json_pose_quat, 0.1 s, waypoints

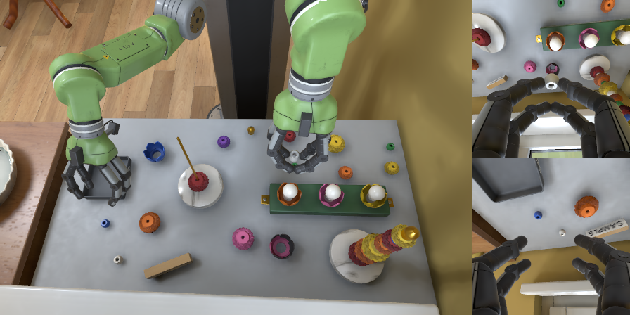R 435 -431 140, 52 -21 -83, 38 93 0, 62, tips 18 -39 146, 18 39 146, -18 38 146, -18 -38 146. L 492 -23 267, 29 -9 -95, 31 95 0, 16, tips 18 16 146, 18 -16 147, -18 -7 143, -18 7 144. Base. Camera 697 -135 753, -43 2 -90, 16 99 -5
{"right": {"position": [0.435, -0.431, 0.140], "rotation": [0.287, 0.183, 0.939, -0.057], "gripper": 0.062, "thumb": [0.018, -0.039, 0.146], "index": [0.018, 0.039, 0.146], "middle": [-0.018, 0.038, 0.146], "ring": [-0.018, -0.038, 0.146]}, "left": {"position": [0.492, -0.023, 0.267], "rotation": [0.150, 0.156, 0.976, -0.021], "gripper": 0.016, "thumb": [0.018, 0.016, 0.146], "index": [0.018, -0.016, 0.147], "middle": [-0.018, -0.007, 0.143], "ring": [-0.018, 0.007, 0.144]}, "base": [0.000, 0.000, 0.000]}

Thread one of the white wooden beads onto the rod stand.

{"left": {"position": [0.463, -0.098, 0.294], "rotation": [0.155, 0.191, 0.969, -0.031], "gripper": 0.001, "thumb": [0.018, 0.008, 0.144], "index": [0.018, -0.006, 0.143], "ring": [-0.018, 0.004, 0.143]}, "base": [0.001, 0.000, 0.000]}
